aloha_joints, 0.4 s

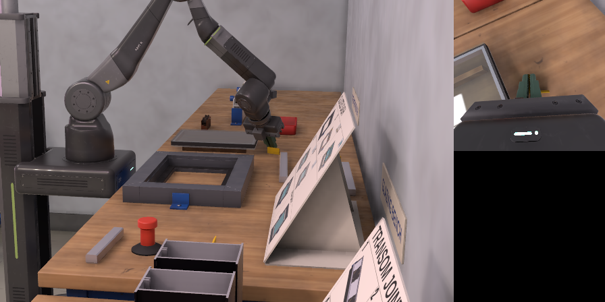R joints -6 46 85 55 43 78, 599 142 20, 25 58 -78, 92 -38 1, 4. Torso joints 414. Base. Camera 731 -1943 495, -13 96 -23, 99 13 1
[-0.103, 0.807, 1.475, 0.960, 0.742, 1.365, 0.03, 0.414, 0.000, 0.000, 0.000]

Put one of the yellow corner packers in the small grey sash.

[-0.085, 0.672, 1.546, 0.972, 0.686, 1.509, 0.00, 0.414, 0.000, 0.000, 0.000]
